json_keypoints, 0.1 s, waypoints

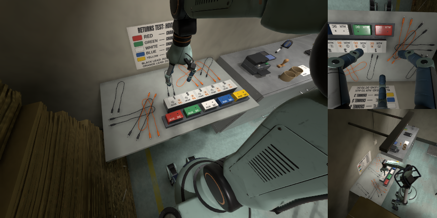R 386 17 1163, -1 3 -100, 45 89 2, 86, tips 0 -56 147, 42 24 147, -42 24 147. Base. Camera 39 189 1503, 51 -17 -85, -31 -95 0
{"arm": {"points": [386.5, 14.4, 1282.5, 361.7, -29.7, 1161.5, 409.7, 64.6, 1163.6], "thumb": [0.0, -56.4, 146.5], "index": [41.7, 24.2, 146.5], "middle": [-41.7, 24.2, 146.5]}, "base": [0.0, 0.0, 0.000]}

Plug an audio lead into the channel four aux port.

{"arm": {"points": [400.2, 4.7, 1271.6, 374.7, -20.5, 1150.4, 425.5, 39.8, 1152.9], "thumb": [0.0, -44.4, 146.0], "index": [27.0, 16.1, 133.1], "middle": [-27.0, 16.1, 133.1]}}
